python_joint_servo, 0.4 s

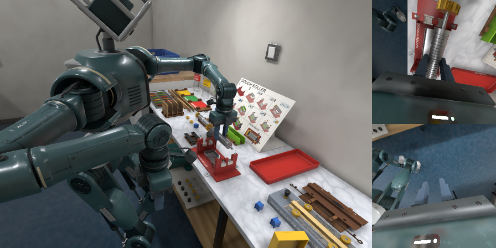R joints 90 96 -89 140 -89 90 13, 270 -347 174, 1 1 -100, 50 -86 -1, 27. L joints 92 23 -99 95 -89 82 11, 458 58 138, 0 0 -100, 87 50 0, 29. Torso joints 404. Base. Camera 363 -700 597, -7 88 -48, 99 10 4
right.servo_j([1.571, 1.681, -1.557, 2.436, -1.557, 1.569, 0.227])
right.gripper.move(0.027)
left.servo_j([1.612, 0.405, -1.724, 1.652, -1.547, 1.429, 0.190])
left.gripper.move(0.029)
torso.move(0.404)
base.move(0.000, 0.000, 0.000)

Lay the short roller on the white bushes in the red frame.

right.servo_j([1.571, 1.683, -1.557, 2.436, -1.557, 1.568, 0.226])
left.servo_j([1.591, 0.394, -1.734, 1.641, -1.568, 1.409, 0.195])
left.gripper.move(0.000)
